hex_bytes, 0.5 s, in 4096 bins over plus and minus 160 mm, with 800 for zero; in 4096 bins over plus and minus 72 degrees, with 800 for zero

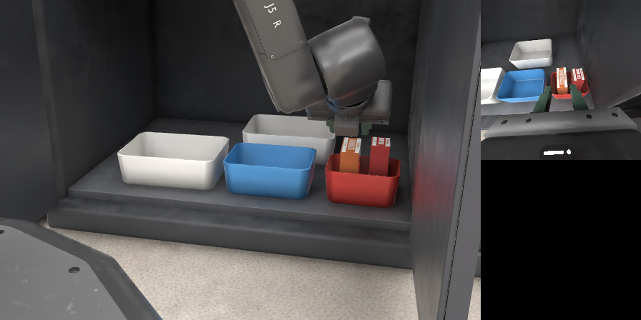R 163 277 848, 18 61 77, 97 0 -23, 36. Camera 487, 0 36 93, 100 1 0

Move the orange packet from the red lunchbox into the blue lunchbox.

7D981B8E9800800800AB6
